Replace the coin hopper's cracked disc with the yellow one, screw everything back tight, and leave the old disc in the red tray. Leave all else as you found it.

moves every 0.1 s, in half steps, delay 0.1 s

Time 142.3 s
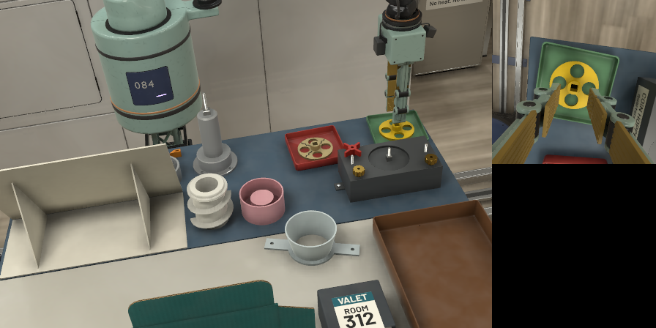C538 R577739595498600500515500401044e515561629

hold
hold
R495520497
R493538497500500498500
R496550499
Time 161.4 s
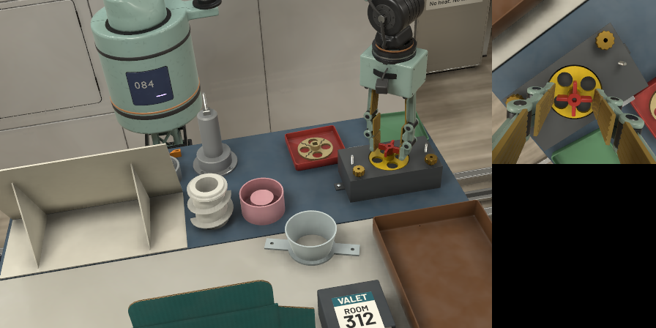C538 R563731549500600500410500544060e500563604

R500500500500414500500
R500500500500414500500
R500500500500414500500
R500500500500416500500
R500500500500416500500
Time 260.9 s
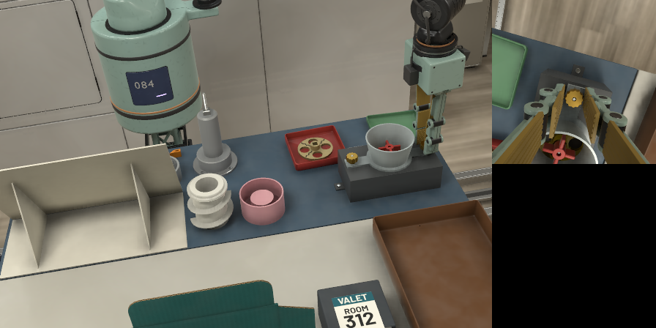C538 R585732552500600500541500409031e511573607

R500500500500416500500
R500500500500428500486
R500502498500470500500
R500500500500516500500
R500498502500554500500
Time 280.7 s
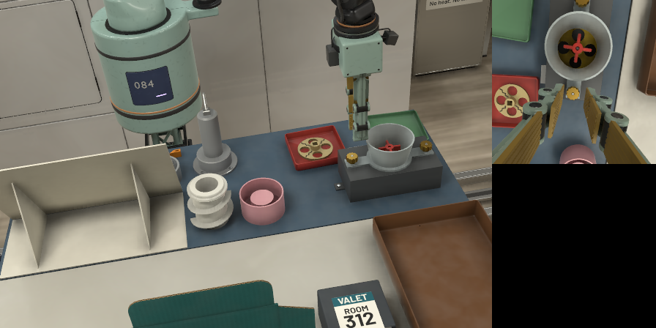C538 R542717546502600500515500401033e483548605

R494576499499488504500
R500572502499492504500
R500550502498494502500
R500526500
R500508500498500498480
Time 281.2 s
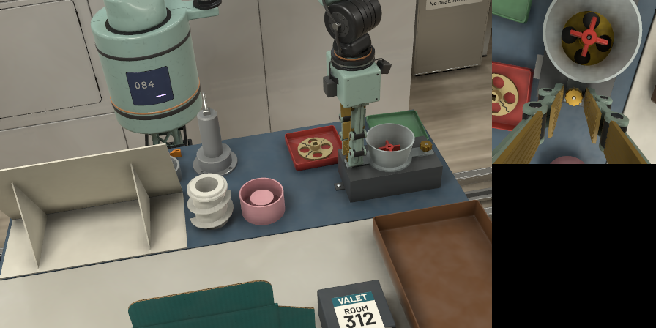C538 R542732546500600500523500403033e489557600

R500502500
R500500500500500500500
hold
hold
hold
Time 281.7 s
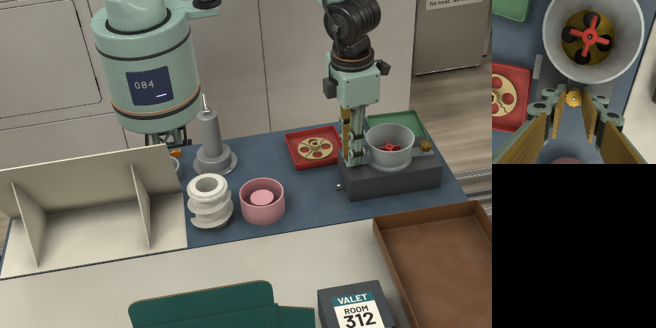C538 R542733546500600500523500403025e489557600

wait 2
R500500500500526500500
R500500500500550500500
R500500500500564500500
R500500500500560500500
R500500500500540500500
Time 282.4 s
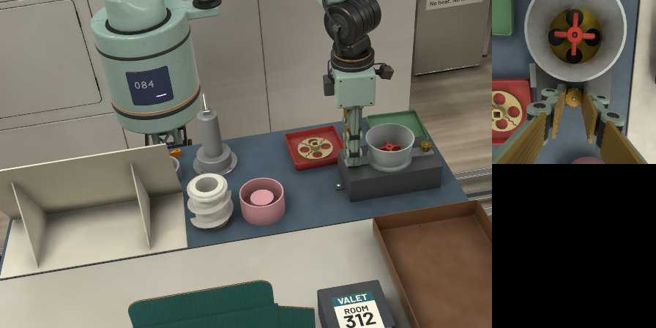C538 R542733546500600500489500401026e489557600

hold
hold
hold
R500500500500500500510
R500500500500500500508
hold
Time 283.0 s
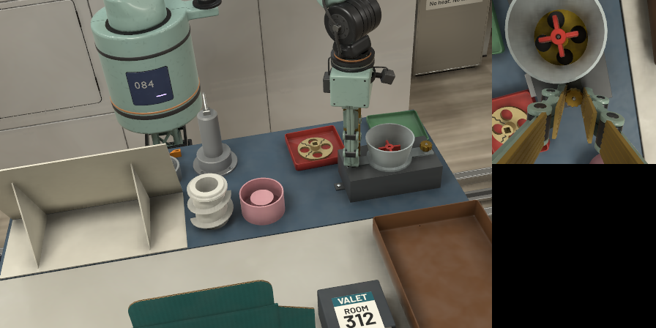C538 R542733546500600500477500403026e489557600

hold
R500486500500496500500
R500464500500492500500
R498434500500486498500
R498408500500482498500
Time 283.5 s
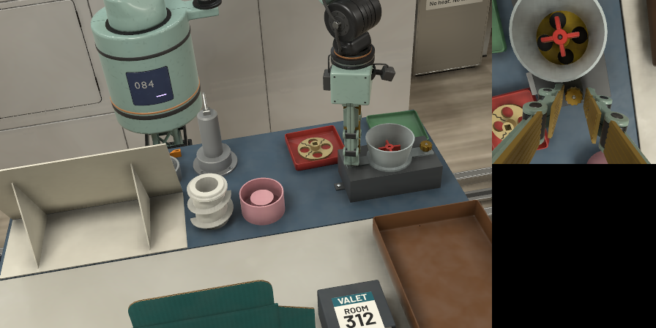C538 R542728546500600500481500402033e486553602

R496396503495490497500
R495402507490506492500
R488420513487524484540
R485434515485538477540
R483446516486546472540
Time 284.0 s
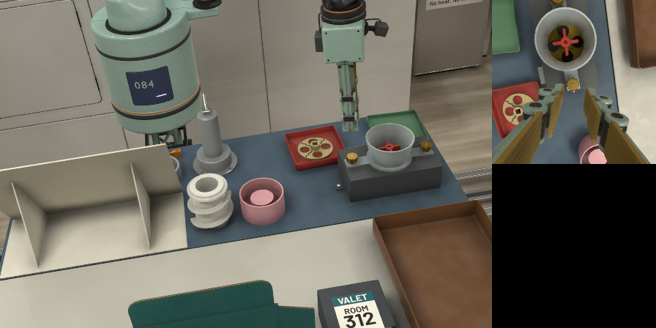C538 R540705548508599491476493403033e473535616

R485454515488550472540
R485462515490548471536
R487468515492546469500
R486474513492538473500
R489478508496528478500
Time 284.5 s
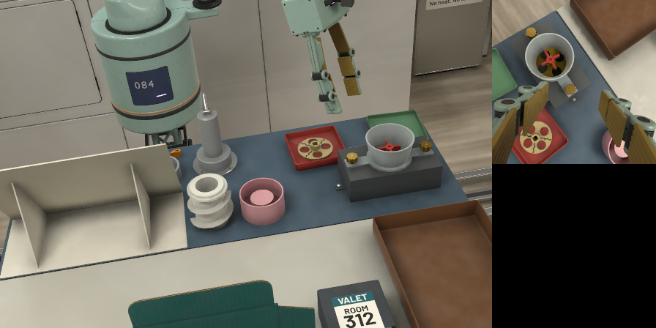C538 R536694552527592473436496423081e461523628

R495488507500518488500
hold
hold
hold
hold
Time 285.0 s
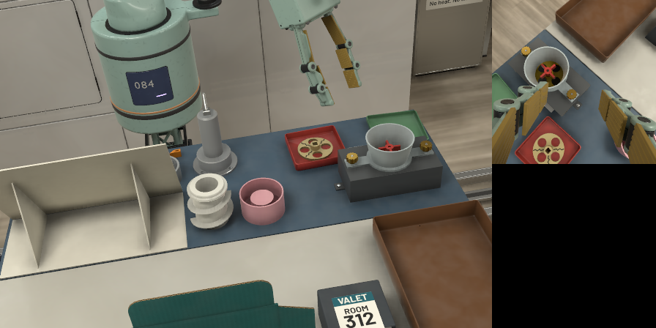C538 R535692553531590468428500431081e459521630

hold
hold
hold
hold
hold
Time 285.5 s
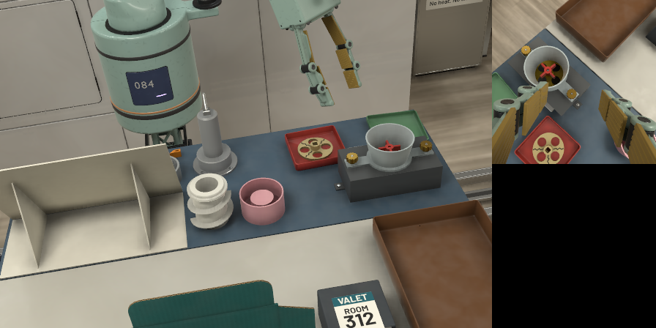C538 R535692553530590468428500430081e459521630

hold
hold
hold
hold
hold
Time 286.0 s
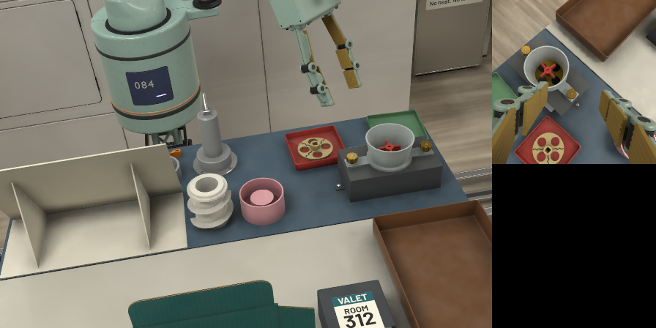C538 R535692553530590468428500430081e459521630

done
